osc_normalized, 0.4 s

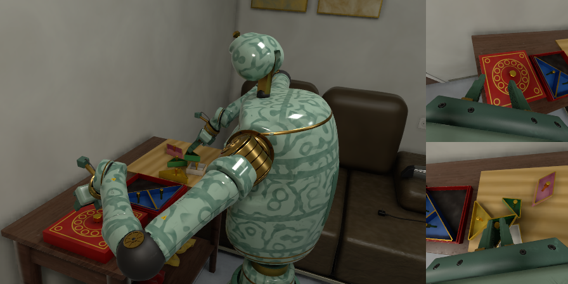R 431 -397 888, 63 9 -77, 15 -99 2, 13. L 531 222 939, 61 -33 -72, -49 -87 -1, 50. Base. Camera -54 1014 1529, 24 -89 -37, -96 -29 6

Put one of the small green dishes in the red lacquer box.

[0.100, 0.685, -0.021, 0.001, 0.012, 0.550, 0.99, 0.000, 0.000, 0.000, 0.000, 0.000, 0.000, 0.10, 0.000, 0.000, 0.000]
